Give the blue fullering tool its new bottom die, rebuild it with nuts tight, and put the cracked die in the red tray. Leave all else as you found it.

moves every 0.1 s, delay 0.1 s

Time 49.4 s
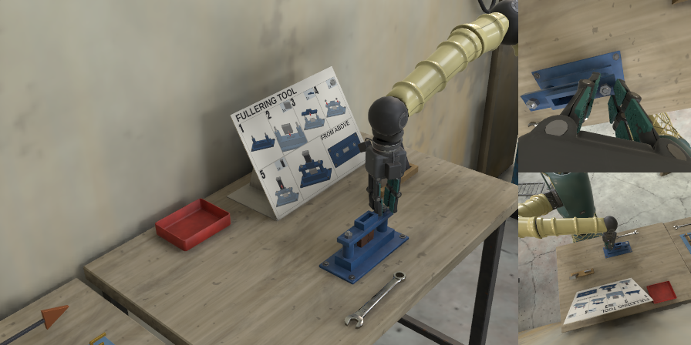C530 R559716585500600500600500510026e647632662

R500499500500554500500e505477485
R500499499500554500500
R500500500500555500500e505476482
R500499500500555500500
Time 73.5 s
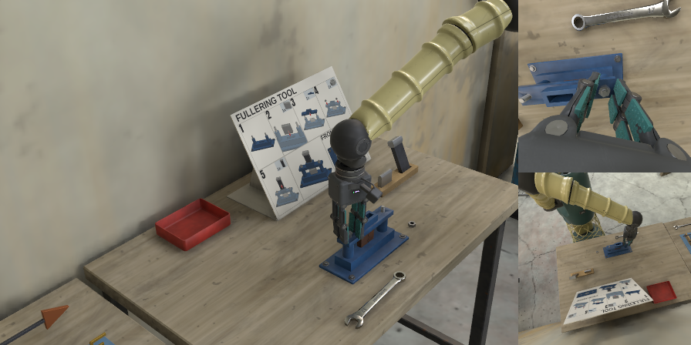C530 R536717560500600500402500479026e632604606

R500499500500554500500
R500500500500555500500e507485460
R500499500500555500500
R500500500500553501480e507489459
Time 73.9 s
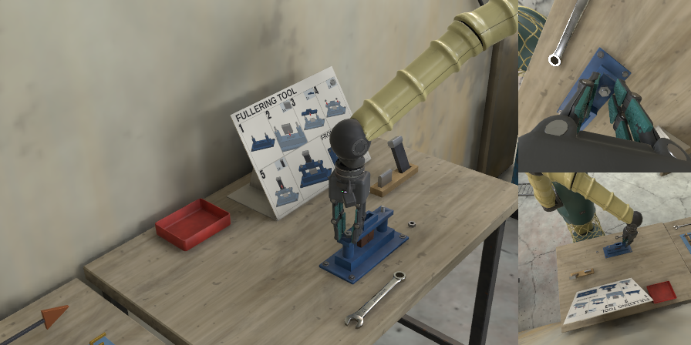C530 R536717560500600500418500557026e635598589

R500500500501522501500
R500500500500478500500
R501499500500452499500e494510540
R501499500500444500500
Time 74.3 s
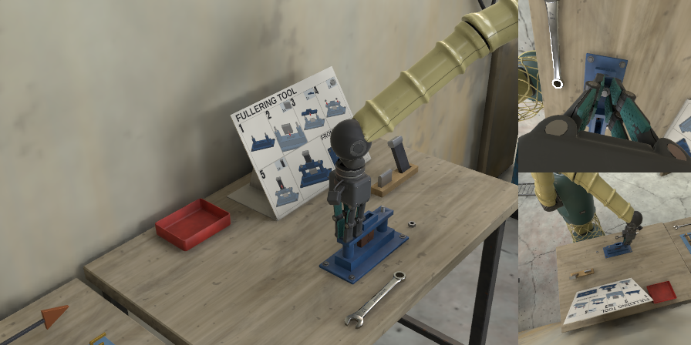C530 R536717560500600500423500564013e635599591

R501499499500444500500e493516544
R500499499500445499500
R500499499499445499500e491521541
R501499499499445499500
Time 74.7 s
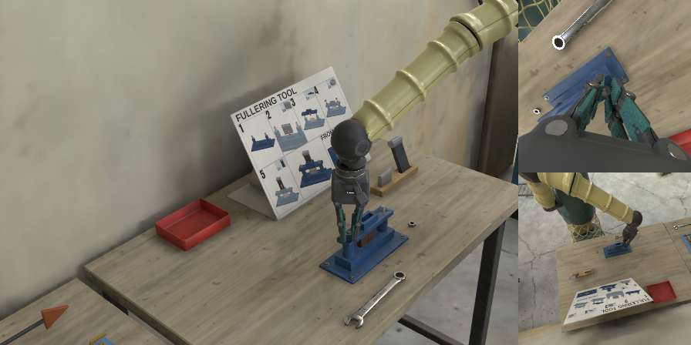C530 R536717560500600501401500487012e632606608

R501499499499445499500e491523538
R501499499499445499500
R500499499499445499500e491526533
R500499499500445500500e492527530
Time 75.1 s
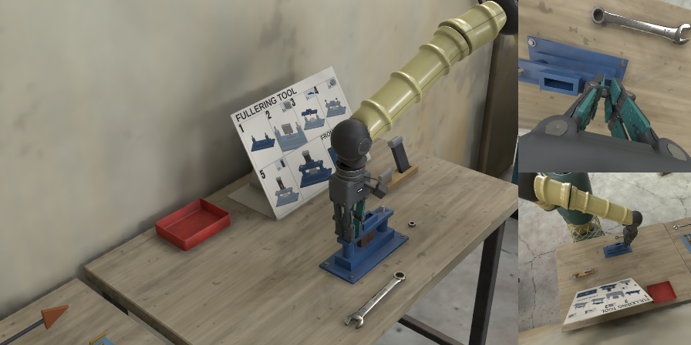C530 R536717560500600501442501418012e629615622

R500499499499446500500
R500499499499445499500e492526524
R500499499500445500500e492526522
R500499499500446500500e493526521
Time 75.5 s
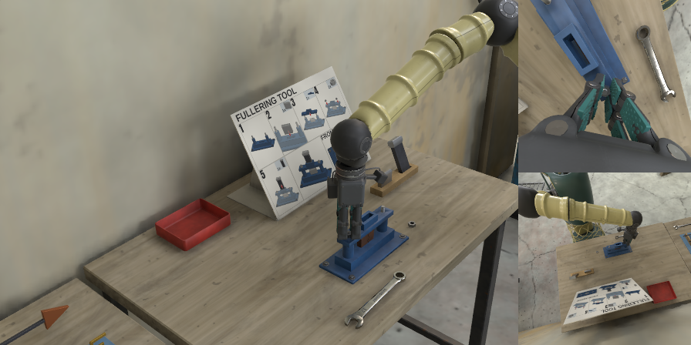C530 R536717560500600501520501402012e626626633

R500499499500445500500
R500498499500445499500e493524516
R500498499500446499500
R500498499499446500500e494523513
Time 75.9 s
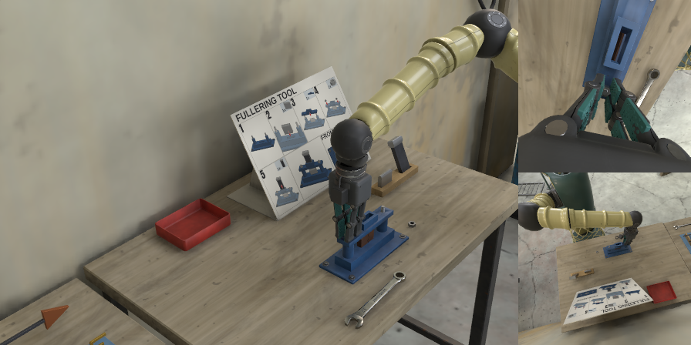C530 R536717560500600501585500448012e623636639

R500498499499445500500e494524513
R500498499500445500500
R500498499500446500500e495520509
R500498499500447500500
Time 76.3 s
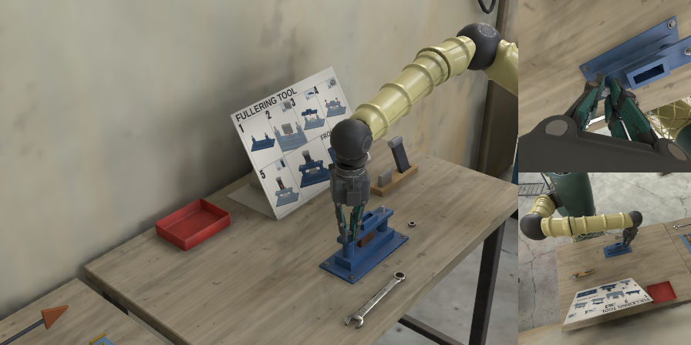C530 R536717561500600501596500527012e621645644

R500498499499448500500e495520508
R500498499500448500500
R500498499500460500500e496514504
R500498499500481500500
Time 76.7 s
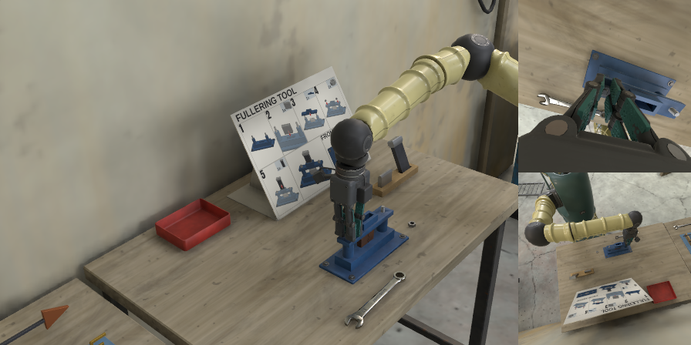C530 R536717561500600501551500586012e619652647

hold
hold
R500498499500521500514
R500498499499543500500e503486495
